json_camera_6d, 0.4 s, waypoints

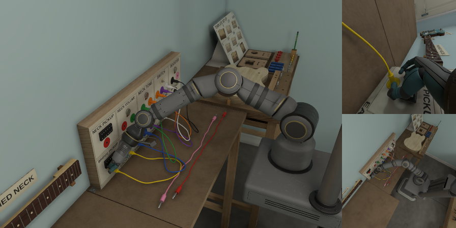R -209 195 1086, -45 62 64, -40 50 -77, 17, tips 16 17 91, 15 58 92, 6 37 56. Base. Camera 797, -2 -84 -53
{"arm": {"position": [-0.209, 0.195, 1.086], "rotation": [0.795, 0.606, -0.023, -0.401, 0.498, -0.769], "gripper": 0.017, "thumb": [0.016, 0.017, 0.091], "index": [0.015, 0.058, 0.092], "middle": [0.006, 0.037, 0.056]}, "base": [0.000, 0.000, 0.000]}

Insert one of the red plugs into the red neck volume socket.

{"arm": {"position": [-0.153, 0.114, 1.009], "rotation": [0.639, 0.609, -0.470, -0.711, 0.234, -0.663], "gripper": 0.016, "thumb": [0.014, 0.019, 0.090], "index": [0.014, 0.060, 0.092], "middle": [0.006, 0.037, 0.063]}, "base": [0.000, 0.000, 0.000]}
